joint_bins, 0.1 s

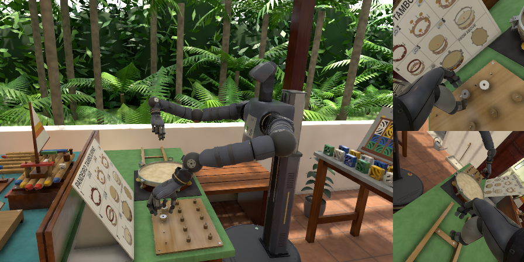R joints 72 33 -46 61 97 -103 -74, 597 -225 128, 0 0 -100, -20 98 0, 38, tips 15 20 124, 24 73 125, 6 73 125, -10 40 66, -22 39 59. L joints 104 67 -120 85 83 -38 23, 610 440 41, 0 0 -100, -100 3 0, 40, tips 15 -19 124, 24 -75 126, 6 -74 126, -10 -40 66, -21 -39 60. Torso joints 606. Base. Camera 652 1300 581, -17 -95 -26, -99 17 4

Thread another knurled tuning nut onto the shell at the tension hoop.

128 128 128 128 128 128 128 101 128 128 128 128 128 128 128 128 128 128 128 128 128 128 128 126 128 128 128 127 130 129 105 128 128 128 128 128 128 128 128 128 128 128 128 128 128 128 128 128 128 128
